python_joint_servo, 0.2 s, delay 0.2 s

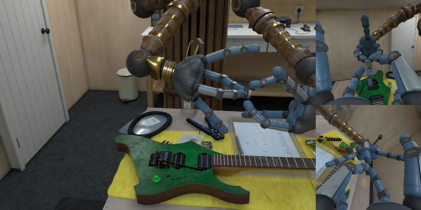R joints -44 110 125 86 133 101 144, 795 167 1225, 13 97 -21, 99 -13 1, 1, tips 0 -10 178, 118 0 176, -1 11 178, -129 0 171. L joints 39 60 -58 53 -29 93 -135, 799 203 1215, -12 -97 23, -73 24 64, 36, tips 0 28 179, 145 0 159, 0 -28 179, -145 0 159. Torso joints 383. Camera 1503 80 1532, -88 -17 -45, -17 99 -4
right.servo_j([-0.761, 1.912, 2.187, 1.494, 2.317, 1.758, 2.511])
right.gripper.move(0.001)
right.move_thumb(0.000, -0.010, 0.178)
right.move_index(0.118, 0.000, 0.176)
right.move_middle(-0.001, 0.011, 0.178)
right.move_ring(-0.129, 0.000, 0.171)
left.servo_j([0.684, 1.046, -1.004, 0.924, -0.513, 1.619, -2.349])
left.gripper.move(0.036)
left.move_thumb(0.000, 0.028, 0.179)
left.move_index(0.145, 0.000, 0.159)
left.move_middle(0.000, -0.028, 0.179)
left.move_ring(-0.145, 0.000, 0.159)
torso.move(0.383)

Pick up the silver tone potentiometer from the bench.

right.servo_j([-0.764, 1.913, 2.190, 1.493, 2.319, 1.751, 2.512])
right.gripper.move(0.000)
right.move_thumb(0.000, -0.002, 0.173)
right.move_index(0.116, 0.000, 0.177)
right.move_middle(0.000, 0.001, 0.173)
right.move_ring(-0.130, 0.000, 0.170)
left.servo_j([0.684, 1.046, -1.004, 0.925, -0.514, 1.618, -2.349])
left.move_index(0.146, 0.000, 0.158)
left.move_ring(-0.146, 0.000, 0.158)
